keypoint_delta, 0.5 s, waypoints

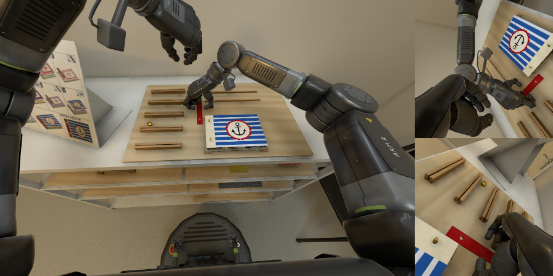R -30 391 409, 0 100 0, -100 0 -5, 21, tips 16 21 107, 17 70 108, 6 44 74, -10 40 66, -21 39 59. L -65 176 373, -18 82 54, -98 -16 -9, 10, tips 15 -35 124, 21 -59 126, 4 -59 125, -12 -60 122, -28 -62 109. Base. Head -3 47. Camera 1270, 1 82 57, 100 -1 0

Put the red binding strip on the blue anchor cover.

R499516501496499499505499499t501502500i500501500m500500500r500500500l500500500 L500500500495500500504501501t500500500i500501499m500500500r500500500l500500500 B500500500
